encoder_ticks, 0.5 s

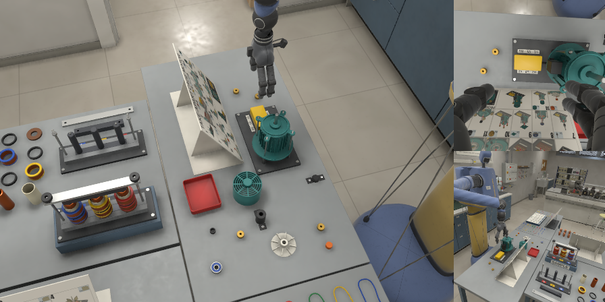R joints 99 67 -110 111 -77 -1 43, 649 -483 261, 1 1 -100, 0 100 1, 110, tips 0 -67 177, 15 65 178, -15 65 178. Torso joints 888. Base. Camera 1033 484 1357, -15 -54 -83, -96 27 0
3170,2814,795,3314,1173,2031,2542,110,0,-67,177,15,65,178,-15,65,178,888,0,0,2048

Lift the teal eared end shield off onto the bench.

3232,2719,726,3401,1209,2047,2713,116,0,-70,176,15,69,178,-15,69,178,889,0,0,2048
